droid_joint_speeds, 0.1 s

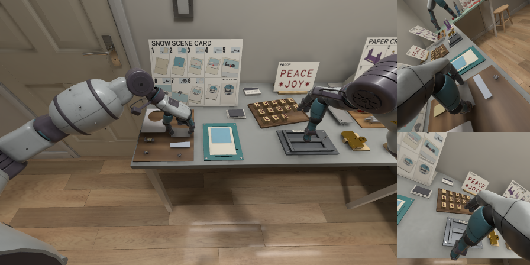R joints 77 53 -45 125 -136 90 -127, 680 -217 156, 0 0 -100, 100 0 0, 119, tips 21 -14 152, 30 130 154, 6 130 155. L joints 60 57 -36 115 84 -70 -33, 609 219 36, -1 -1 -100, -30 95 0, 36, tips 22 -20 154, 21 -97 155, 9 -55 86. Torso joints 429. Base. Head 17 51. Camera 212 22 557, 61 18 -77, 29 -96 0

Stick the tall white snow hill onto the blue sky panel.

[0.00, 0.00, 0.00, 0.00, 0.00, 0.00, 0.00, 0.00, 0.000, 0.000, 0.000, 0.000, 0.000, 0.000, 0.000, 0.000, 0.000, 0.02, 0.01, 0.01, 0.02, 0.01, -0.02, 0.03, 0.73, 0.000, 0.000, 0.000, 0.000, 0.000, 0.000, 0.000, 0.000, 0.000, 0.000, 0.000, 0.000, 0.00, 0.00, 0.00]
